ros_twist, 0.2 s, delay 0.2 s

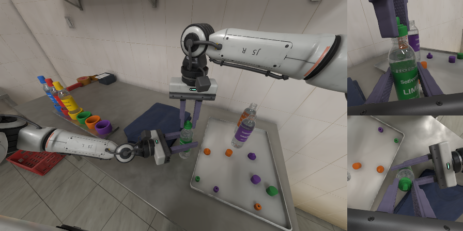R 461 41 206, 0 1 -100, -16 99 1, 30. L 474 22 110, 57 -81 -17, -82 -57 0, 51. Base. Head 14 40. Camera 152 20 503, 74 18 -64, 24 -97 0

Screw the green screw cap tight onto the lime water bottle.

right_twist: {linear: {x: 0.000, y: 0.000, z: -0.002}, angular: {x: 0.00, y: 0.00, z: -1.45}}
right_gripper: {position: 0.001}
left_twist: {linear: {x: 0.000, y: 0.000, z: 0.000}, angular: {x: -0.01, y: 0.00, z: 0.00}}
left_gripper: {position: 0.049}
cmd_vel: {linear: {x: 0.000, y: 0.000}, angular: {z: 0.00}}
head: {pan: 0.00, tilt: 0.00}
